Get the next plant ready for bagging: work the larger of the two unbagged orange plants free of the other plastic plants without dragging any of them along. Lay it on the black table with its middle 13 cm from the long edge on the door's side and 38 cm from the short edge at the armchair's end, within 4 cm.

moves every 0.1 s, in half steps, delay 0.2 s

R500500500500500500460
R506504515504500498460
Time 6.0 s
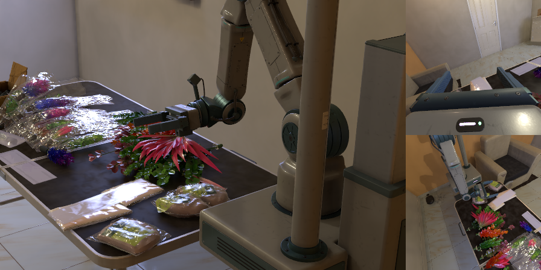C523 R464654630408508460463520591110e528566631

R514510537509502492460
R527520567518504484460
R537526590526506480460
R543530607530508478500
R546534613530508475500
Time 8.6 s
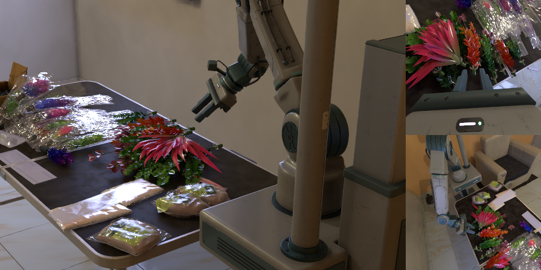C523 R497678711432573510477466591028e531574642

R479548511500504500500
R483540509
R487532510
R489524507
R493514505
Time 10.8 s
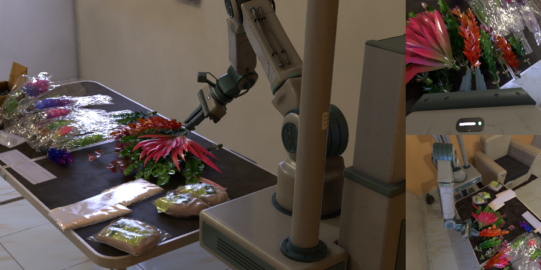C523 R490685715433573513480466592009e527582646

R500436500
R499436502
R499446502
R500470500
R500488500
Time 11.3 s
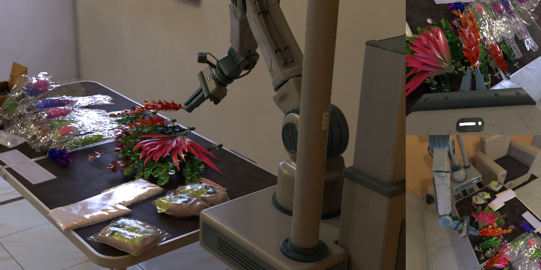C523 R490671715433573513480466592009e529574640

R500498500
hold
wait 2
R485504480
R468508460498502499500
R445512434
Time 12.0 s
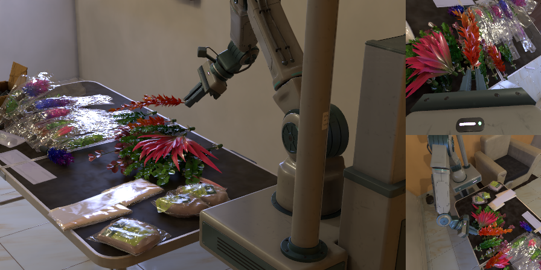C523 R490668715433573513480466592009e529572639

R433514420497504500500e472476458
R426516409
R426518406497504500500
R425518408
R426518406497502500500
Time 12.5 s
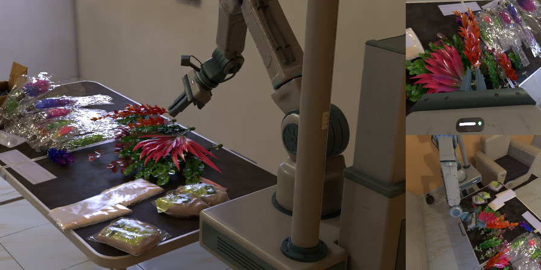C523 R477671699433573513482467593009e524567630

R423516407496504502500
R424518405
R425518408497504500500
R428520410e461498459
R438532421497502500500
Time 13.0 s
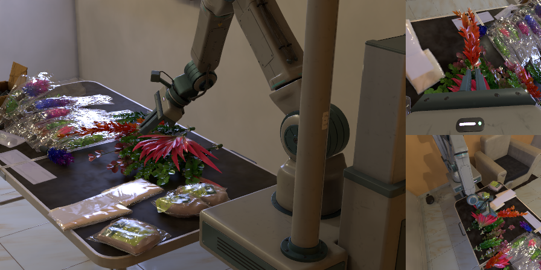C523 R458676676432572514486469594009e518563621

R449548435497502500500
R466562458
R481570475
R495566491
R501556498500502500500
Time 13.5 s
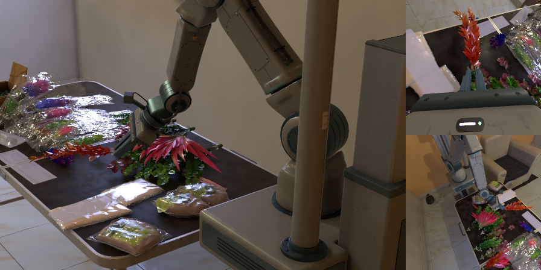C523 R444686658433573514488471595009e507567615

R502544501
R500536500
R500522500
hold
hold
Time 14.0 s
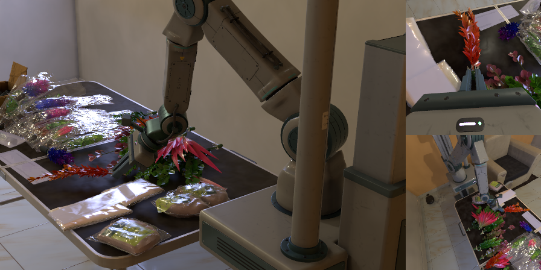C523 R443699657433573514488471595009e498576618

hold
R500500500500500500513
hold
hold
hold
hold
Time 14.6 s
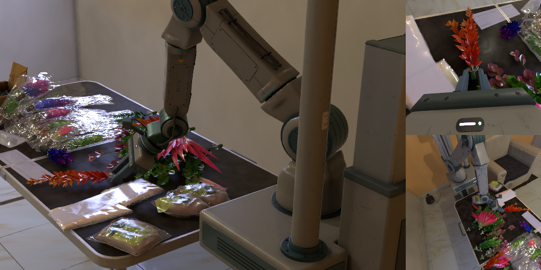C523 R443700657432572514488471595022e497577618

hold
R500488500
R500470500
R507444501
R514424501
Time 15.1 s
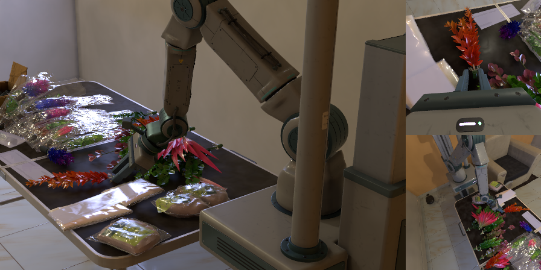C523 R443700657432572514488471595022e498577618

R525414504
R532412505
R535422504500500497500
R529436502
R519458502
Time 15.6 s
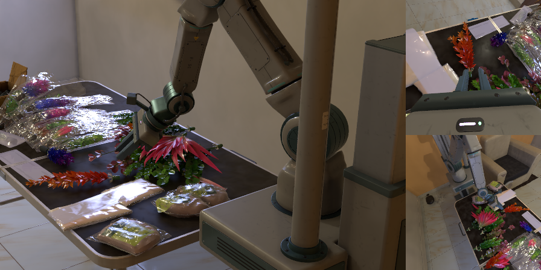C523 R447682657432572514489471595022e511563613

hold
hold
R500502500
hold
hold
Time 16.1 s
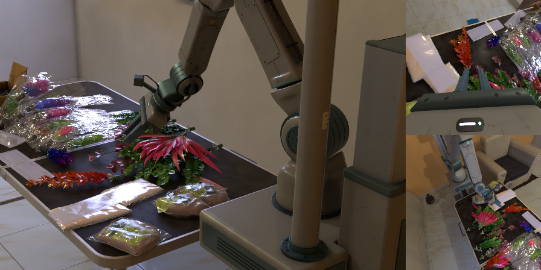C523 R452672658433573514488471595022e519557610

hold
hold
hold
hold
hold
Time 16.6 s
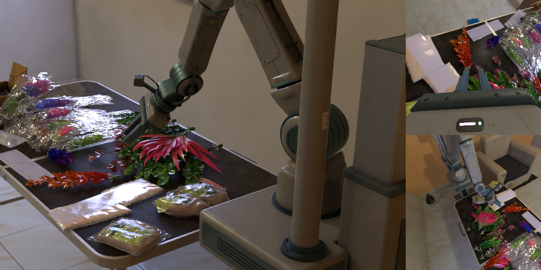C523 R452672658433573514488471595022e519557610

hold
hold
hold
hold
hold
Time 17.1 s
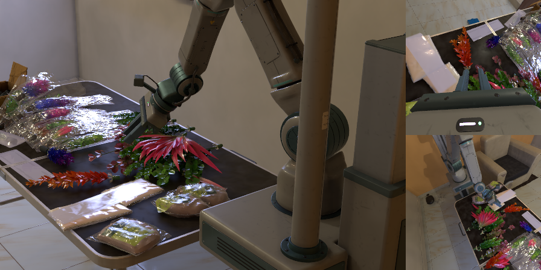C523 R452672658433573514488471595022e519557610

done
